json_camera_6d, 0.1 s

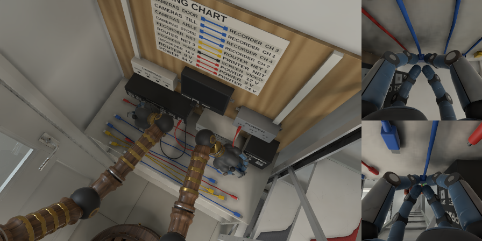R 274 226 1218, 63 54 57, 76 -58 -29, 11, tips 0 -18 179, 21 5 179, 1 13 175, -12 -1 176. L -215 -34 1318, -52 -16 84, -8 99 13, 14, tips 0 20 179, 20 -2 179, 1 -14 176, -14 0 176. Base. Camera 1264, 0 -37 -93
{"right": {"position": [0.274, 0.226, 1.218], "rotation": [-0.169, -0.615, 0.771, 0.761, -0.578, -0.295], "gripper": 0.011, "thumb": [0.000, -0.018, 0.179], "index": [0.021, 0.005, 0.179], "middle": [0.001, 0.013, 0.175], "ring": [-0.012, -0.001, 0.176]}, "left": {"position": [-0.215, -0.034, 1.318], "rotation": [0.849, 0.000, 0.529, -0.083, 0.987, 0.134], "gripper": 0.014, "thumb": [0.000, 0.020, 0.179], "index": [0.020, -0.002, 0.179], "middle": [0.001, -0.014, 0.176], "ring": [-0.014, 0.000, 0.176]}, "base": [0.000, 0.000, 0.000]}

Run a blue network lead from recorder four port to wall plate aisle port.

{"right": {"position": [0.272, 0.227, 1.213], "rotation": [-0.170, -0.615, 0.770, 0.762, -0.578, -0.293], "gripper": 0.007, "thumb": [0.000, -0.014, 0.177], "index": [0.014, 0.000, 0.176], "middle": [0.000, 0.013, 0.175], "ring": [-0.012, 0.000, 0.176]}, "left": {"position": [-0.216, -0.032, 1.313], "rotation": [0.849, 0.000, 0.529, -0.083, 0.987, 0.134], "gripper": 0.000, "thumb": [0.000, 0.014, 0.176], "index": [0.013, 0.004, 0.175], "middle": [0.000, -0.015, 0.176], "ring": [-0.015, 0.000, 0.176]}, "base": [0.000, 0.000, 0.000]}
